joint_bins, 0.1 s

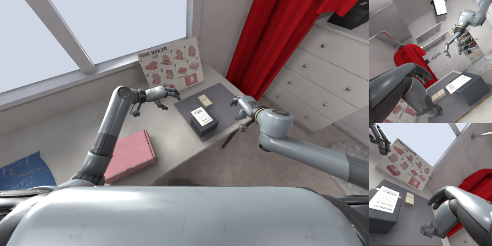R joints -11 84 -28 137 -6 -39 81, 481 -245 194, 34 5 -94, 93 15 34, 51, tips 16 13 124, 27 81 125, 6 81 125, -16 81 121. L joints 10 22 -8 110 80 -64 -46, 541 68 183, 16 -56 -81, -35 74 -58, 71, tips 17 -3 124, 28 -91 125, 6 -90 125, -13 -40 67. Torso joints 668. Base. Camera 119 0 668, 52 0 -85, 0 -100 0

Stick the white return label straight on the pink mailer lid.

128 128 128 128 128 128 128 136 128 128 128 128 128 128 128 128 128 128 128 128 130 125 129 122 136 127 120 169 128 128 128 128 129 128 128 129 128 128 128 128 128 128 128 128
